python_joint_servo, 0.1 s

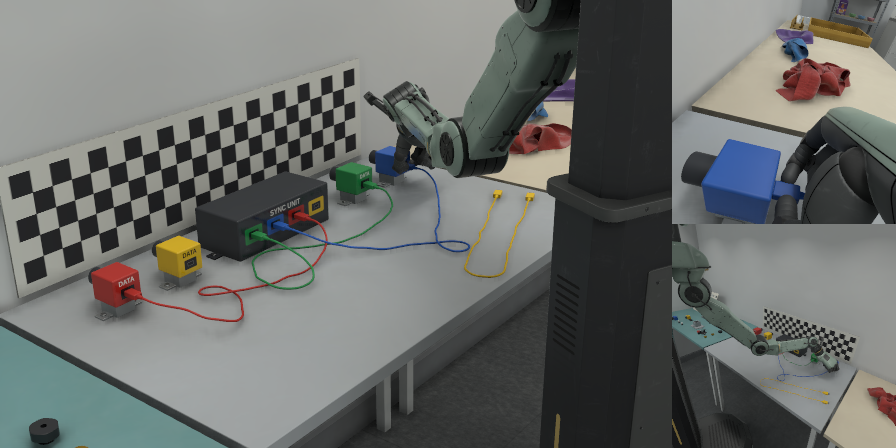R joints 9 37 58 -28 -60 79, 830 -185 39, 39 11 -91, 28 -96 1, 4, tips 19 40 127, 24 71 132, 8 54 76, -14 52 67. Torso joints 621. Base. Camera -908 787 744, 84 -38 -39, -43 -90 -3
arm.servo_j([0.157, 0.639, 1.005, -0.493, -1.046, 1.384])
arm.gripper.move(0.004)
arm.move_thumb(0.019, 0.040, 0.127)
arm.move_index(0.024, 0.071, 0.132)
arm.move_middle(0.008, 0.054, 0.076)
arm.move_ring(-0.014, 0.052, 0.067)
torso.move(0.621)
base.move(0.000, 0.000, 0.000)

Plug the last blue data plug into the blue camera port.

arm.servo_j([0.156, 0.640, 1.005, -0.493, -1.049, 1.382])
arm.move_thumb(0.020, 0.040, 0.127)
arm.move_index(0.024, 0.072, 0.131)
arm.move_middle(0.008, 0.054, 0.075)
base.move(0.000, 0.000, 0.001)
